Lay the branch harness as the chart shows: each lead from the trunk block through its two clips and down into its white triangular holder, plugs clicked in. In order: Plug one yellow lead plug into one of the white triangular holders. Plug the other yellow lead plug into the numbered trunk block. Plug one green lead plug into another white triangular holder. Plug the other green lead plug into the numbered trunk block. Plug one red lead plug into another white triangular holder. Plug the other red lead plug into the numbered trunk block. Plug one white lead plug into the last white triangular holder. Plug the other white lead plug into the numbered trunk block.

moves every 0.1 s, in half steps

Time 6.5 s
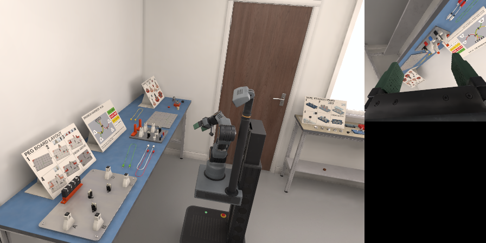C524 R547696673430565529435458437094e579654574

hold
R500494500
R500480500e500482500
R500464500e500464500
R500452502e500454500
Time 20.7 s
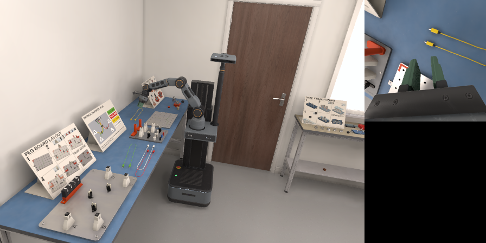C524 R413711804465588468453513587024e508643797

R463538560494426516500
R467542543490428519500
R475548514489430521500
R480552493489434521500
R486548477488446519500
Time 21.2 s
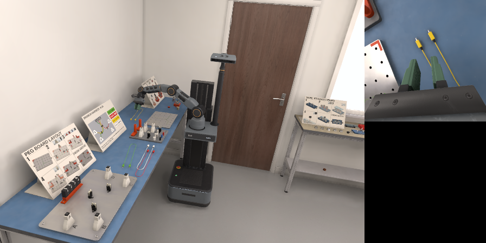C524 R405723812481580444408506539024e492667809

R493538473490460517500
R498520482494478510500
hold
R500500500
hold
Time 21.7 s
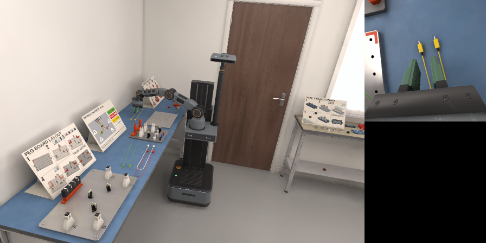C524 R404728809487577437402500520024e488675810

hold
R503510477500498500500
R503520454500494500500
R505526443500494500500
R504528450500496500500
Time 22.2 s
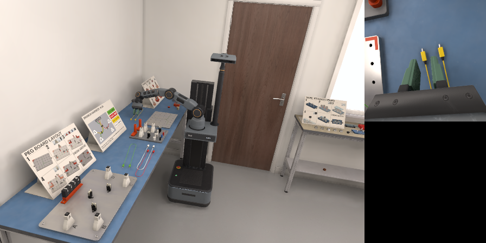C524 R404732801489576436402500518024e488673806

R502530467
R500530482500498500500
R498530492
R501526494
R499516496
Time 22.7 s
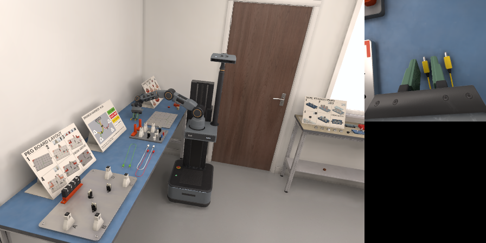C524 R405739796490576436401500516024e486674804

hold
R500500500
hold
R500500500500500500476
hold
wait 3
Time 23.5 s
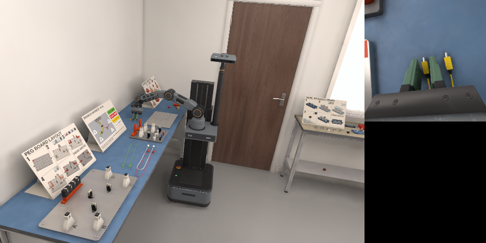C524 R404740796490576436401500516015e486675804

hold
hold
hold
R500494500
R500472500
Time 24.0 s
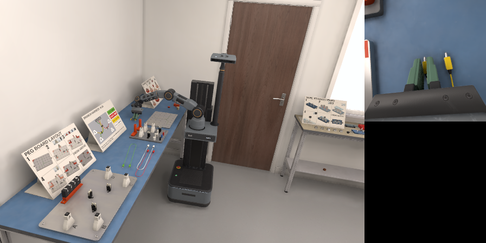C524 R404740796490576436401500516010e486675804

R500444500
R502414500502502501500
R504396499502506501500
R510380500505512505500
R518372500506520507500
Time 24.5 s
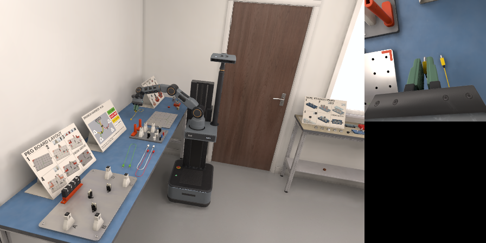C524 R406714795483578439403497523010e492662802

R526366498507530511500
R530368497508536515500
R532368496506538517500
R532368496504540517500
R531370499503540520500
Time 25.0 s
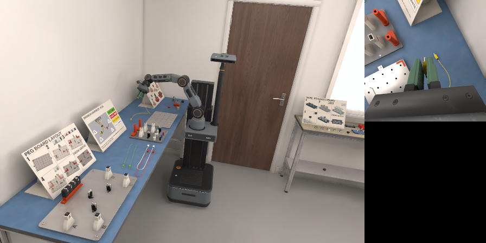C524 R414678795454576454418482554010e516638795

R531368499501538520500
R531368499497536521500
R533368498496536524500
R533368498492536525500
R533368498490534527500
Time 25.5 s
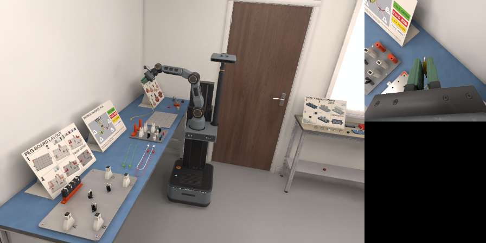C524 R422646794428563470442471576010e539628788

R531368499488532528500
R531368499489530530500
R533368498487528530500
R533368498483528533500
R533368498481526533500
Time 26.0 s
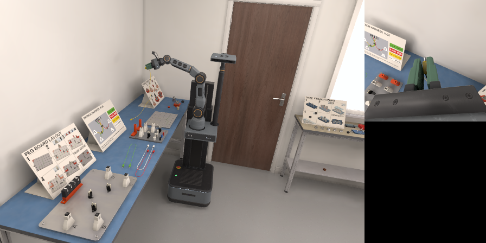C524 R432608794407535489478471593010e553625784

R533368498481522533500
R533368498482520535500
R533368498480518538500
R533370498478516538500
R530372497478512538500
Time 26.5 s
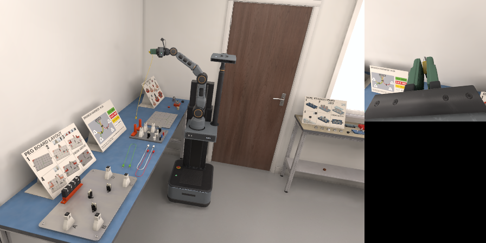C524 R441573793400501501501485599010e556625784

R527376491478508538500
R522386480480502536500
R510414465485496530500
R497446453489490523500
R489476455495490514500
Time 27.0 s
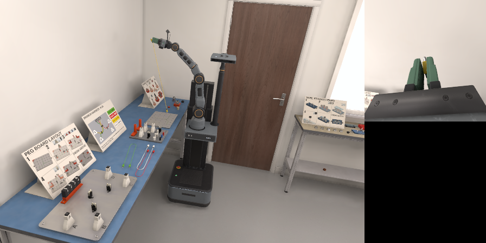C524 R444550785403475501501500600010e549626784

R489494466499492504500
R493500481
R497502495500498500500
hold
hold
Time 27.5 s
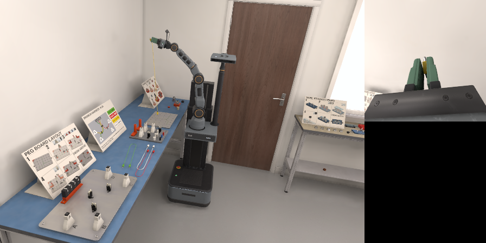C524 R443550782403474498498500600010e548626783

hold
hold
hold
hold
hold
